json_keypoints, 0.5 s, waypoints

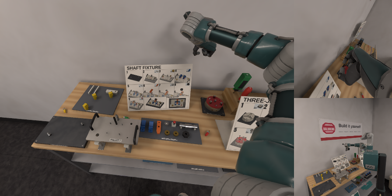R 597 -512 351, 31 -19 -93, -21 -97 13, 5, tips 17 32 106, 18 62 108, 7 43 74, -10 40 66, -21 39 60. Base. Head -20 47. Camera 127 -37 663, 64 -23 -73, -34 -94 -1
{"arm": {"points": [559.4, -489.3, 462.9, 599.4, -499.6, 349.5, 594.0, -524.2, 352.7], "thumb": [17.2, 32.1, 106.3], "index": [18.0, 61.5, 107.5], "middle": [6.6, 43.3, 74.2], "ring": [-9.8, 40.5, 66.1], "little": [-20.9, 38.8, 59.8]}, "base": [0.0, 0.0, 0.000], "head": [-0.349, 0.820]}

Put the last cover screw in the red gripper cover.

{"arm": {"points": [560.5, -485.9, 464.2, 600.3, -496.4, 350.7, 594.8, -521.2, 354.0], "thumb": [17.2, 31.7, 106.2], "index": [18.0, 61.4, 107.4], "middle": [6.6, 43.4, 74.4], "ring": [-9.8, 40.6, 66.1], "little": [-20.6, 38.7, 59.8]}, "base": [33.4, 71.7, 0.001]}
